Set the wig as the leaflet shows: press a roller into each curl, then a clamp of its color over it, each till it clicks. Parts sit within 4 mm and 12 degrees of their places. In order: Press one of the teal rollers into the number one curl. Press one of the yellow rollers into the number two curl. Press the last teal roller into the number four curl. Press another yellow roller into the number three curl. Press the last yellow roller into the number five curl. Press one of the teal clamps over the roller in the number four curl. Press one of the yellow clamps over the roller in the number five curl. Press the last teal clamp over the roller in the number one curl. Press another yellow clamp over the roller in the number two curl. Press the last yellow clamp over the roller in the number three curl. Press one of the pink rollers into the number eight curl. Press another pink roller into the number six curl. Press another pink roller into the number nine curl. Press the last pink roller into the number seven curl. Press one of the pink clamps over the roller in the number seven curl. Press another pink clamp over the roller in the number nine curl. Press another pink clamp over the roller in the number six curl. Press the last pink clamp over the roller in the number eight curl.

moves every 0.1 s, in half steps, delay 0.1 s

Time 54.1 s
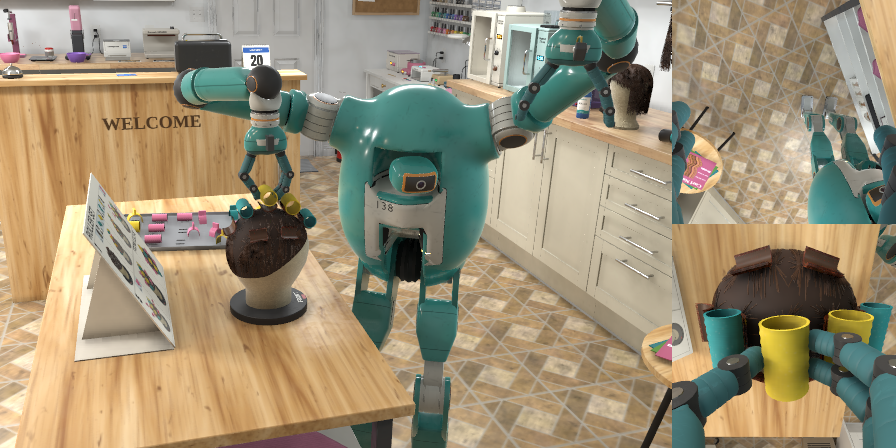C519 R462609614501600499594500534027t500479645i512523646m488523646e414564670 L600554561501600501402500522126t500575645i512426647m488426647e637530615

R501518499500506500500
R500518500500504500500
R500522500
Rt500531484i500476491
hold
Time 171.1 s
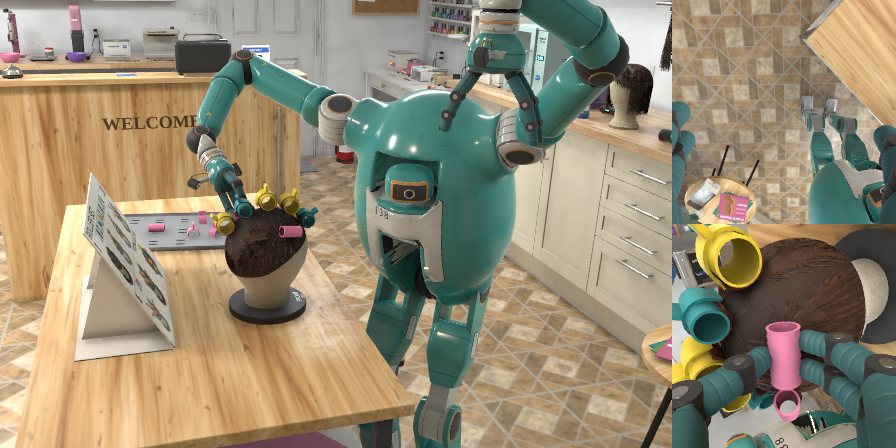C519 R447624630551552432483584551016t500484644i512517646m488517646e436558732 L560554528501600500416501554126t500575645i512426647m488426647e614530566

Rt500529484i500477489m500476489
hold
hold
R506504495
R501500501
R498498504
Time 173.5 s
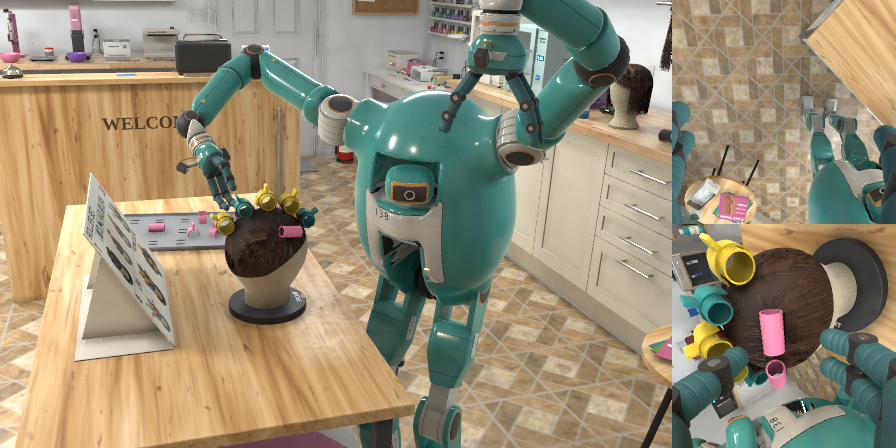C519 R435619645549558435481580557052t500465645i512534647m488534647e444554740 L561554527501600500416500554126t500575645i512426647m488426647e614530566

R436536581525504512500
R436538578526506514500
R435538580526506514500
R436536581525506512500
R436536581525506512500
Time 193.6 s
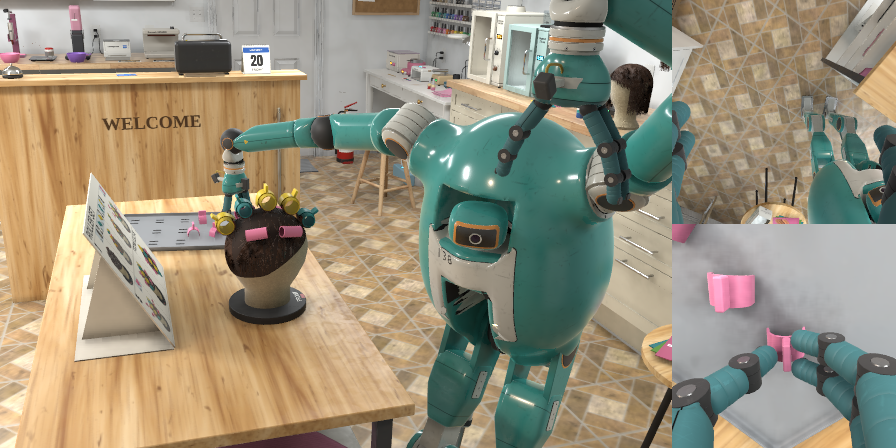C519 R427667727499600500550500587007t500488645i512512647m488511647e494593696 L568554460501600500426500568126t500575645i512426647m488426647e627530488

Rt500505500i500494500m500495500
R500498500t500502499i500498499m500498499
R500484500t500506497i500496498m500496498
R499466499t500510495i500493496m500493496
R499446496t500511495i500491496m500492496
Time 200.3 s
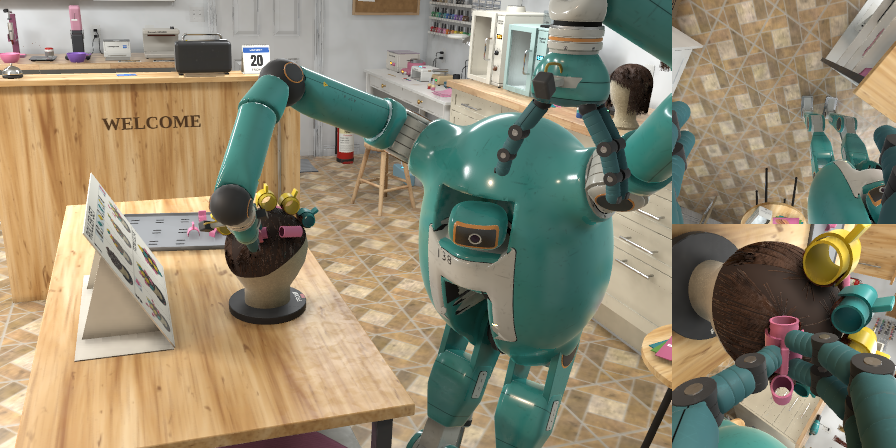C519 R459622588505553584476419553001t500491645i512509647m488508647e473548597 L568554460501600500426500568126t500575645i512426647m488426647e627530488

R501500501t500499500i500502500m500502500
Rt500498500i500503500m500503500
Rt500496500i500504500m500504500
R500498497t500492500i500507500m500508500
R498492486t500486500i500513500m500514500
R495482474
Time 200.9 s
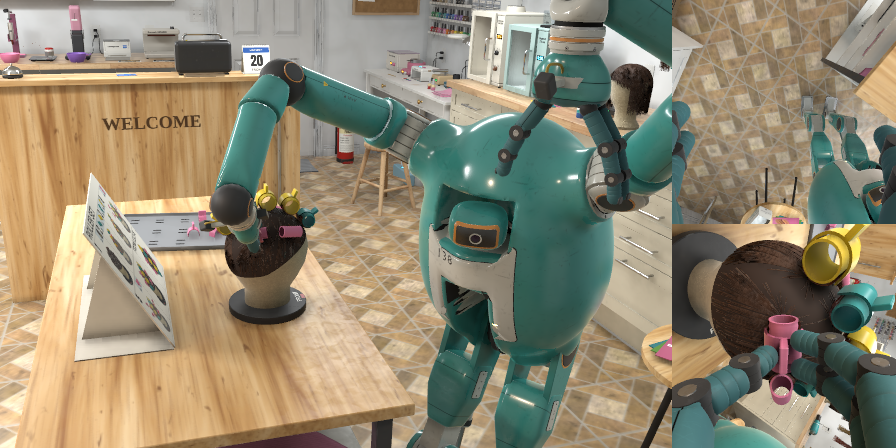C519 R459622588505553584476419553015t500484646i512515646m488515647e473548596 L568554460501600500426500568126t500575645i512426647m488426647e628530488

R481472468494498500500
R464464470489496500500m500503500
R441462492480494499500
R421466521475490499500e489472553
R415470546472490496500e482474571
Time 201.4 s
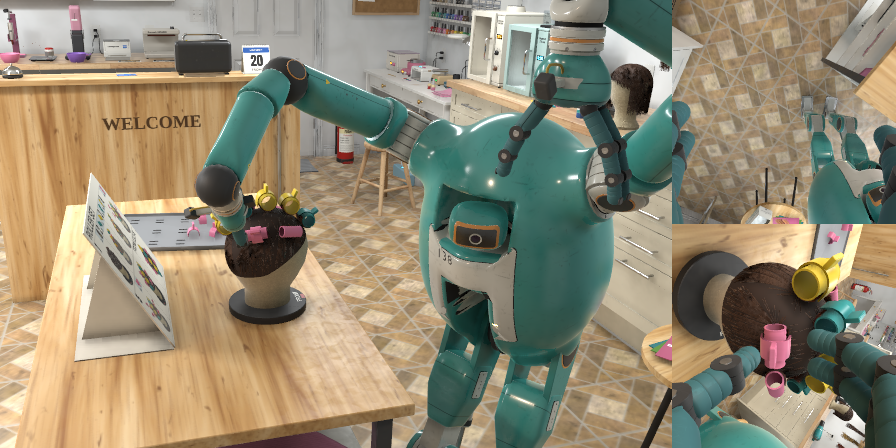C519 R449613583503563578473425561034t500474645i512525647m488525647e473545601 L568554460501600500426500568126t500575645i512426647m488426647e627530488

R416472559473492495500e481480583
R420478566475492493500e477496592
R424482571476492492500e475510594
R431486575479494492500e481512586
R436492575480494494500e490508575
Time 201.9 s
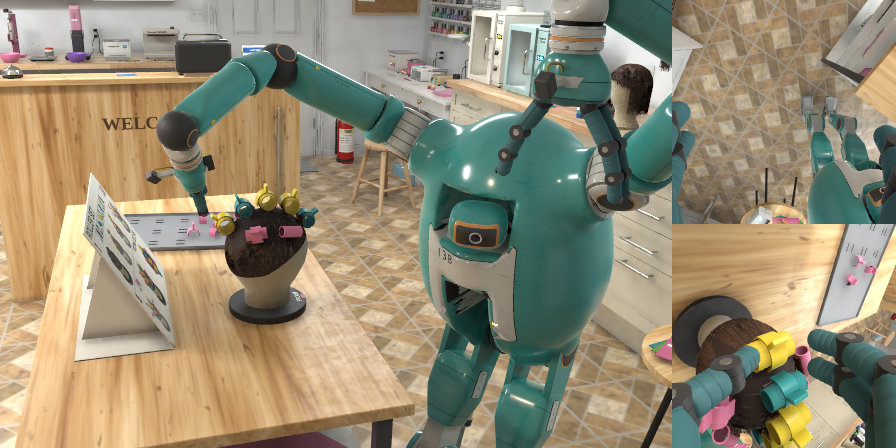C519 R427607599502579561464444575034t500474645i512525647m488525647e467544625 L568554460501600500427500568126t500575645i512426647m488426647e627530488

R448494567483494494500e493510563
R460496556486496494500e495516554
R470504544490498495500e493518537
R479500530493498498500
R489500515
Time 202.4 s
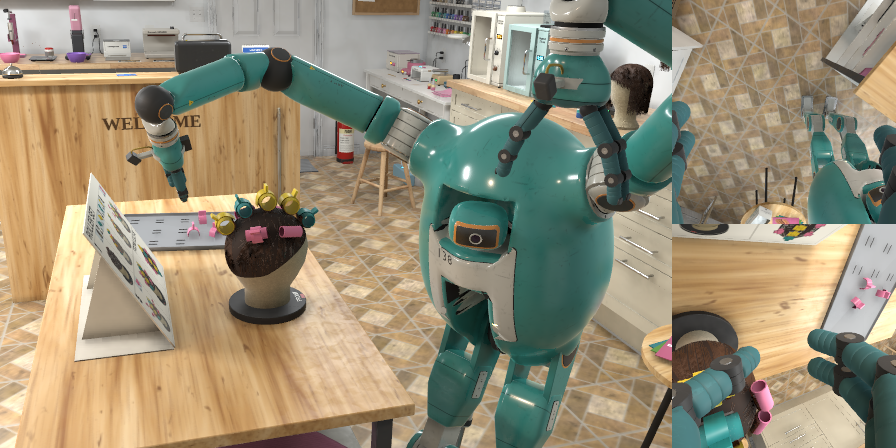C519 R415607614504587549459456580034t500474645i512525647m488525647e466547637 L568554460501600500426500568126t500575645i512426647m488426647e627530488

hold
R500500500500500500500
hold
hold
B499496498
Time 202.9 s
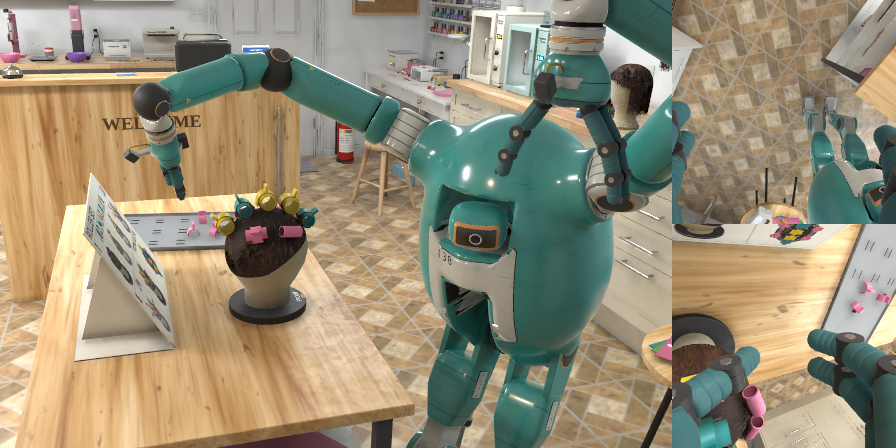C519 R414607616504587549459457580034t500474645i512525647m488525647e466547638 L568554460501600500426500568126t500575645i512426647m488426647e627530488

B498491494
B496484490
B495478486
B494473483
B493469481
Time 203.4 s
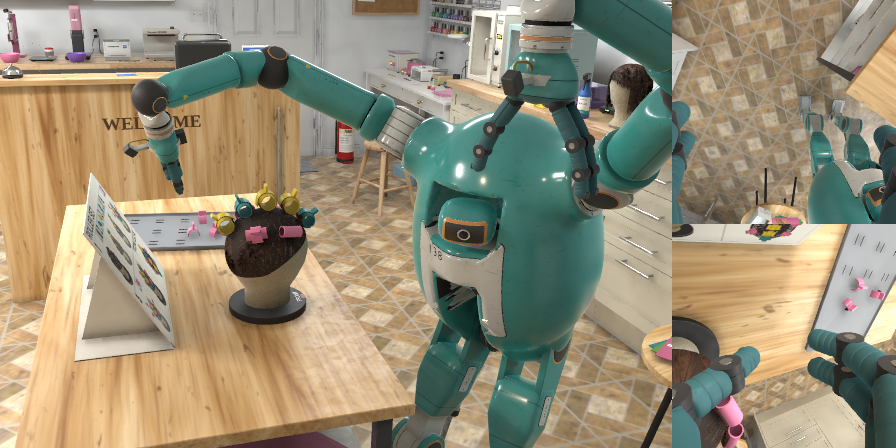C519 R410607631506587549462457582034t500474645i512525647m488525647e462547651 L557554469501600500429500571126t500575645i512426647m488426647e617530494

B492467480
B491466479
B491466478
B492467479
B493470481
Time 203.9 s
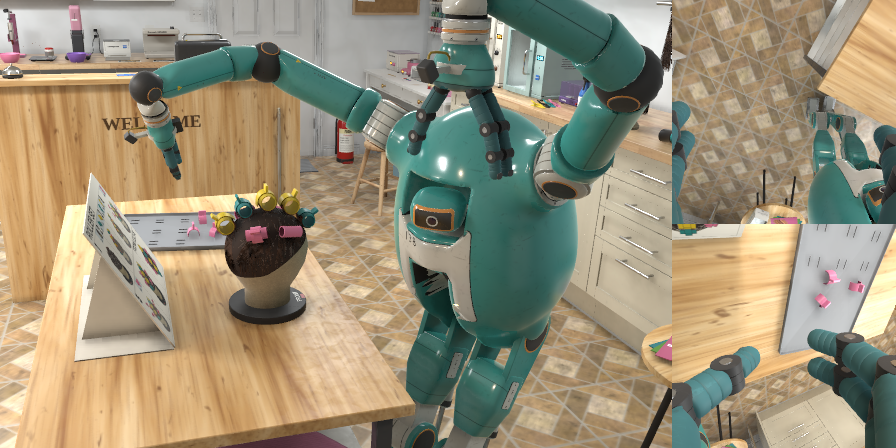C519 R403607661510587548469457585034t500474645i512525647m488525647e456547676 L537554488501600500435500576126t500575645i512426647m488426647e599530508

B494474484
B495479487
B496485490
B498492494
hold
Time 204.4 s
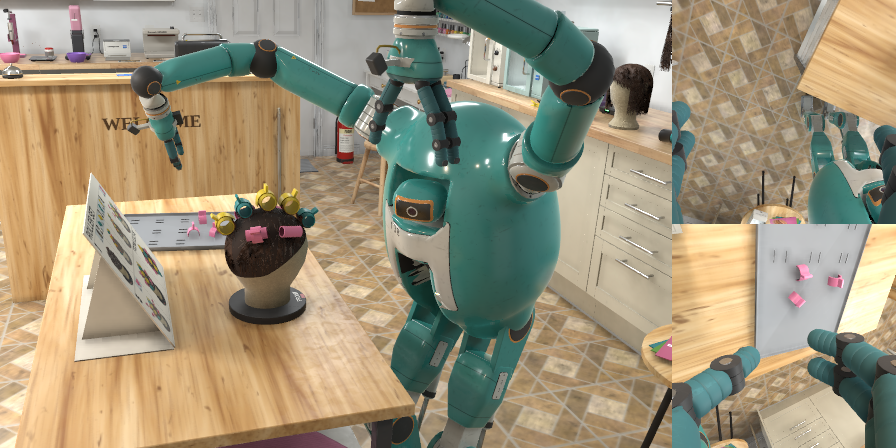C519 R400607678512587547473457586034t500474645i512525647m488525647e454547691 L526554499501600500439501579126t500575645i512426647m488426647e589530517

hold
hold
hold
hold
hold
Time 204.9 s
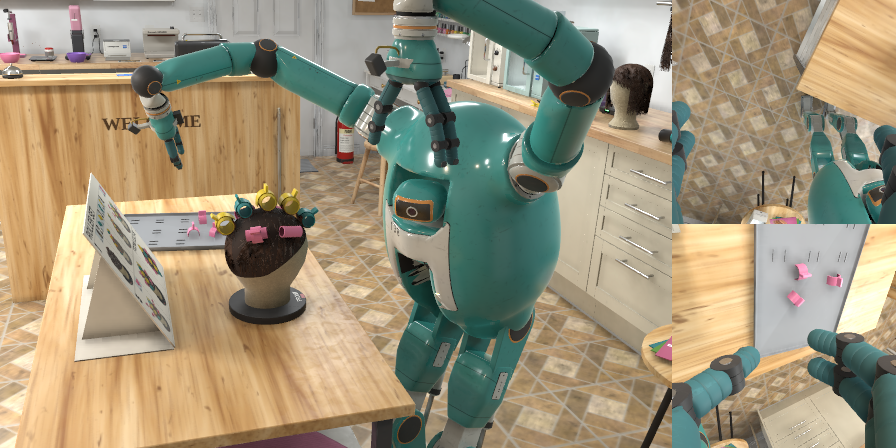C519 R400607678512587547473457586034t500474645i512525647m488525647e454547691 L526554499501600500439500579126t500575645i512426647m488426647e589530517

hold
hold
R498508513497500500500
R495518530496500501500
R494530546493500501500
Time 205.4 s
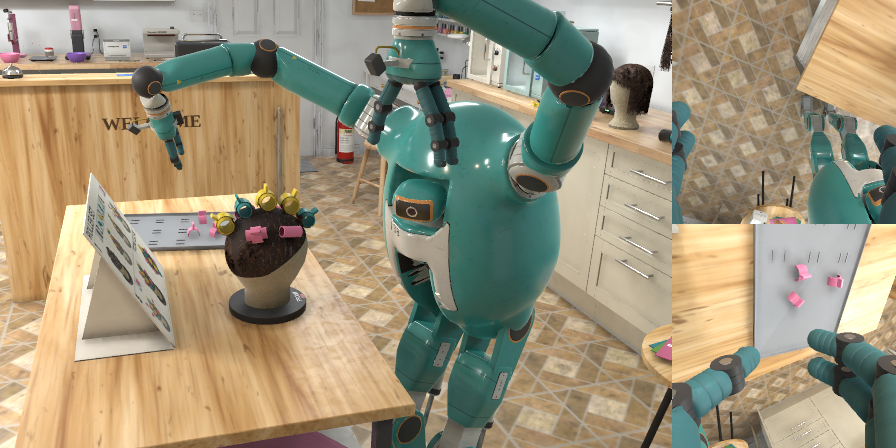C519 R399609680512588546473458587034t500474645i512525647m488525647e455548693 L526554498501600500439500579126t500575645i512426647m488426647e589530517

R492538556492498500500e506524551
R490546569490498501500
R491554579489500502500
R492560583486500502500e515536563
R492560583486500502500e519532556
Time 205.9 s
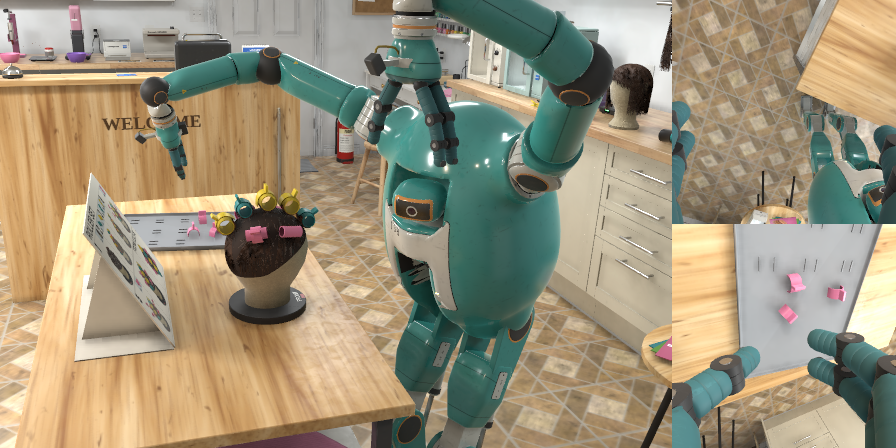C519 R397622699511592537473467590034t500474645i512525647m488525647e457556708 L526554499501600500439500579126t500575645i512426647m488426647e589530517

R494560585486500502500
R494562582484500504500
R497562582484500504500
R498560583484500504500
R499560585481500504500
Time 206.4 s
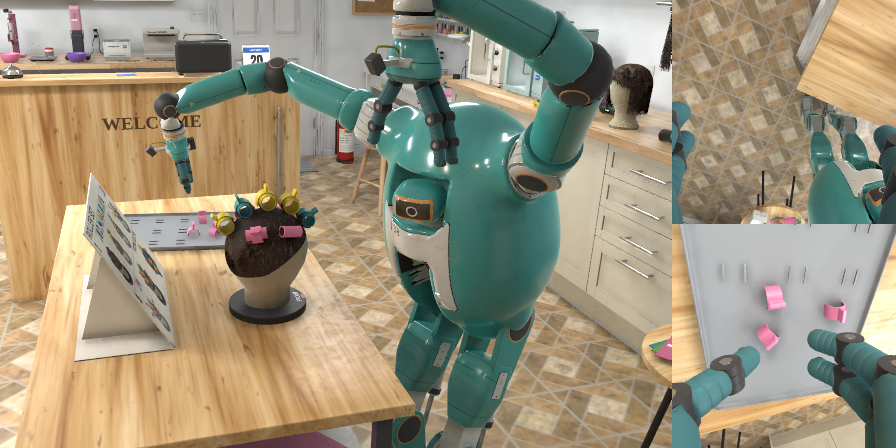C519 R395639721508597523474479594034t500474645i512525647m488525647e462562718 L526554499501600500439500579126t500575645i512426647m488426647e589530517

R501556586480500505500
R502552585481500506500
R505548585480498508500
R507542575481498506500
R506534560484500506500
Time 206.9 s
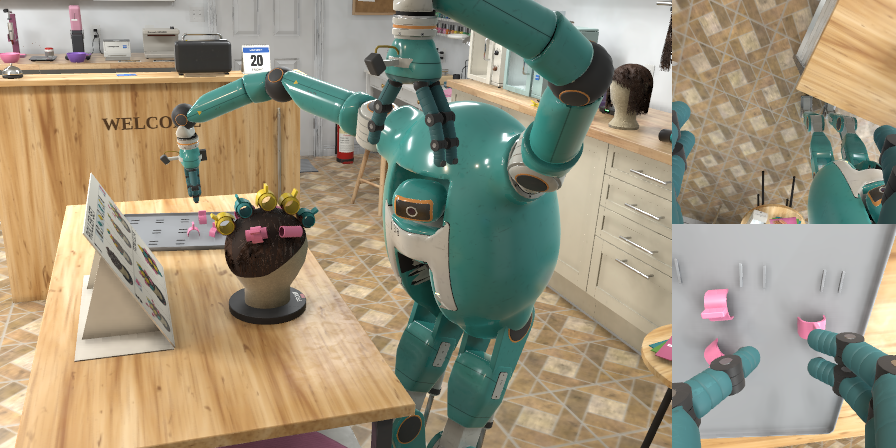C519 R396652744503600506474495596034t500474645i512525647m488525647e462569721 L526554499501600500439500579126t500575645i512426647m488426647e589530517

R503530538490500507500
R503524524494498505500
R502514511
R500504503
hold
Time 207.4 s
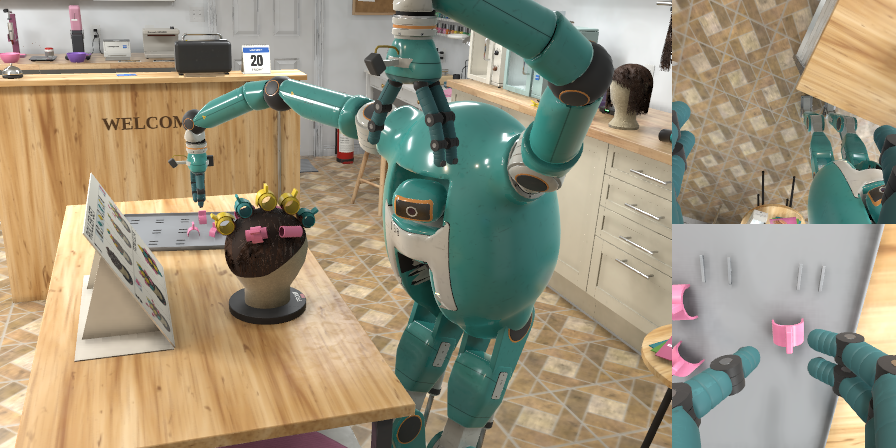C519 R397657749500600500473500596034t500474645i512525647m488525647e461574722 L526554499501600500439500579126t500575645i512426647m488426647e589530517

hold
R501510501500502500500t500504500i500496500m500496500
R504520504t500505500i500495500m500495500
R504524504499502499500t500505500i500495500m500495500
R503526506t500505500i500495500m500495500
R503526503t500505500i500495500m500495500
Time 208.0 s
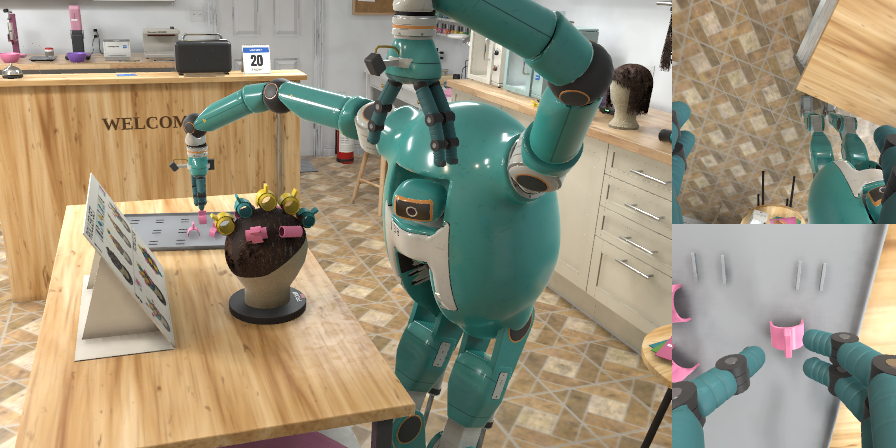C519 R397661750500600500474500597025t500479645i512520647m488520647e460577721 L526554499501600500439500579126t500575645i512426647m488426647e589530517

R501520501t500505500i500495500m500495500
R500516500t500505500i500495500m500495500
R500512500t500505500i500495500m500495500
Rt500505500i500495500m500495500
Rt500505500i500495500m500495500
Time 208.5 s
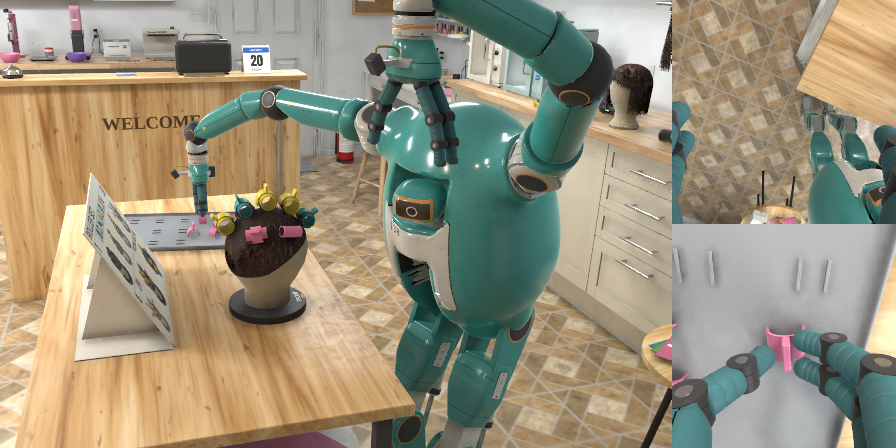C519 R397666750500600500474500597010t500487645i512513647m488513647e459580720 L526554499501600500439500579126t500575645i512426647m488426647e589530517

Rt500505500i500495500m500495500
Rt500505500i500495500m500494500
R500498500t500502499i500498499m500498499
R500484500t500506497i500496498m500496498
R500466500t500510495i500493496m500493496
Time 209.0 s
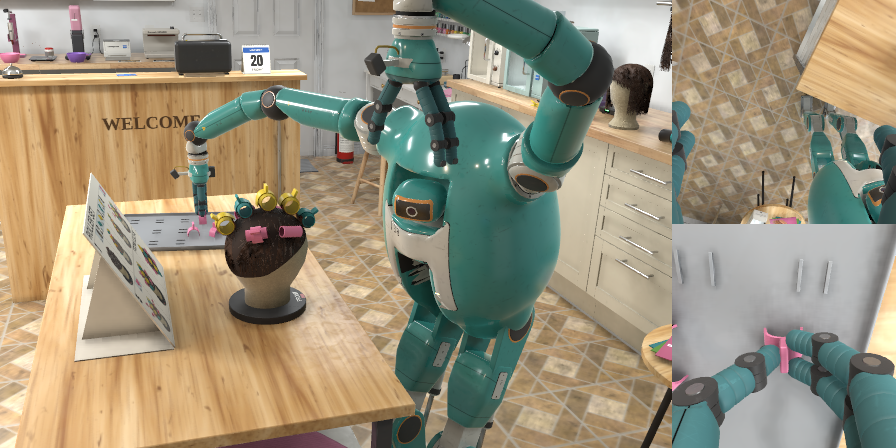C519 R397666750500600500474500597003t500490646i512510647m488509647e460579721 L526554499501600500439500579126t500575645i512426647m488426647e589530517

R500446497t500511495i500492496m500492496
R503434489496500498500t500511495i500491496m500491496
R513434464490498495500m500492497
R522440439485496489500
R529454419481496485500
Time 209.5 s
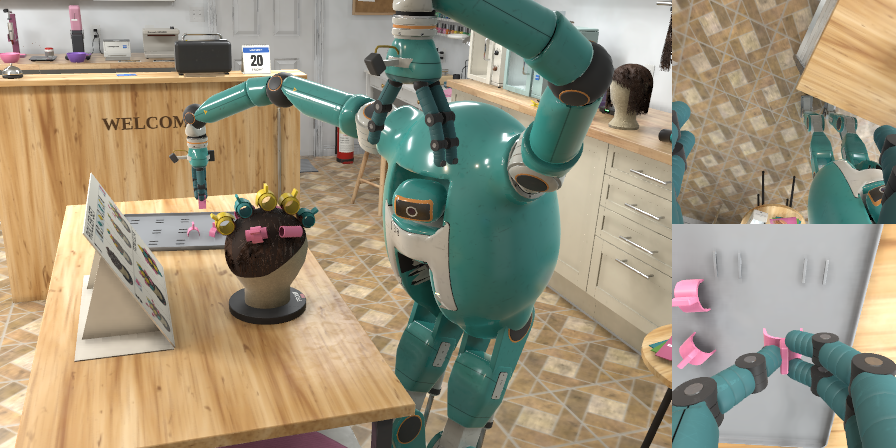C519 R399650745502600495473505596001t500491645i512509646m488509646e466568725 L526554499501600500439500579126t500575645i512426647m488426647e589530517

R530468409478496485500
R533474406476496486500
R535474405475496485500
R536474404475494485500
R535476405478494485500
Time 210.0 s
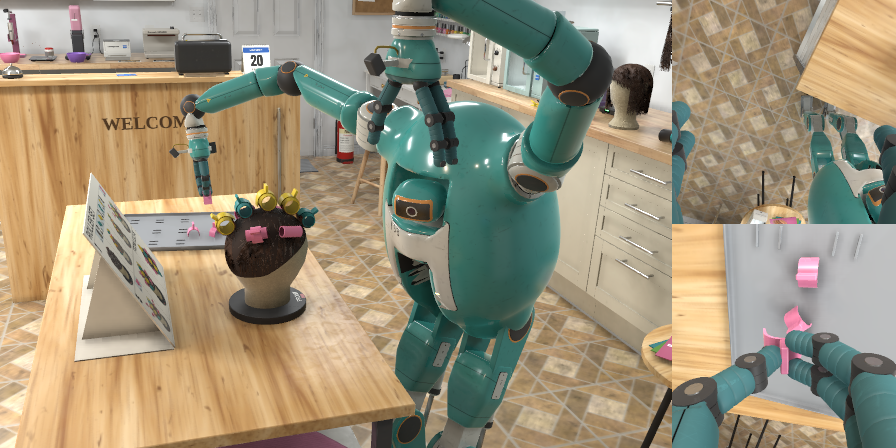C519 R408641720516596476471528592001t500491645i512509646m488509647e470564729 L526554499501600500439500579126t500575645i512426647m488426647e589530517

R535474405478496485500
R535474405478496485500
R536472407476496486500
R535472408476496486500
R535470408479496486500
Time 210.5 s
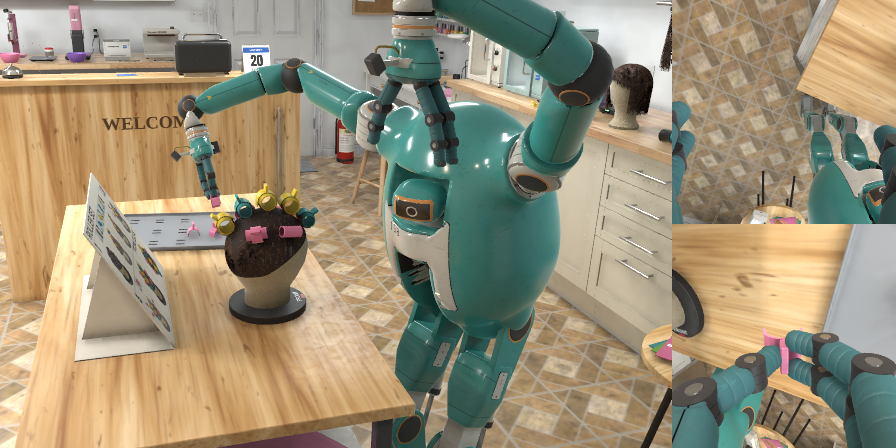C519 R419634694529586458472550582001t500491645i512509646m488509647e472562730 L526554499501600500439500579126t500575645i512426647m488426647e589530517

R533470406479496486500
R533468406478496488500
R532466408478496488500
R533464409479494486500
R533464409481494488500
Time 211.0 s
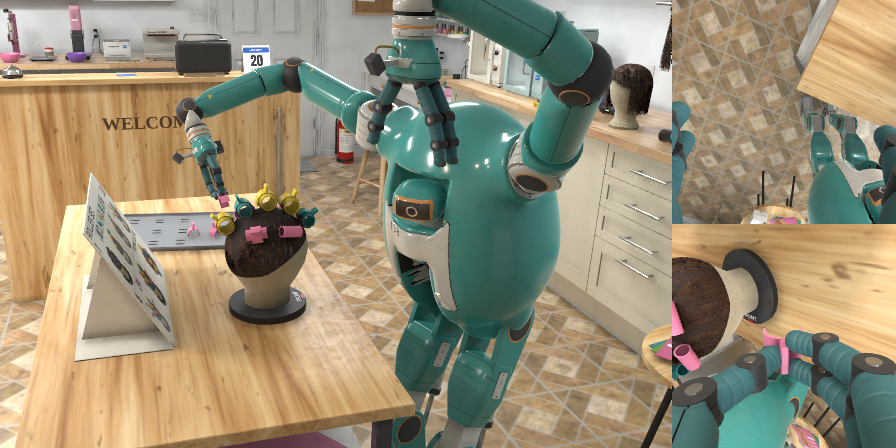C519 R428624668541572444476567570001t500491645i512509646m488509647e470562728 L526554499501600500439500579126t500575645i512426647m488426647e589530517

R532464411481496491500
R530464415481496491500
R528476425485496492500
R528492436492496494500
R523502454494498497500
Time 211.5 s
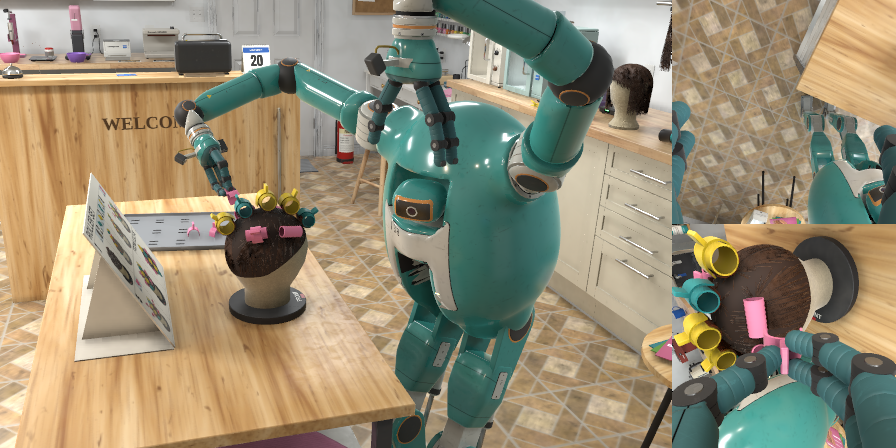C519 R437616646549559437479579557001t500491645i512509646m488509647e466563724 L526554499501600500439500579126t500575645i512426647m488426647e589530517

R518506470496500498500
R509506486
hold
hold
hold
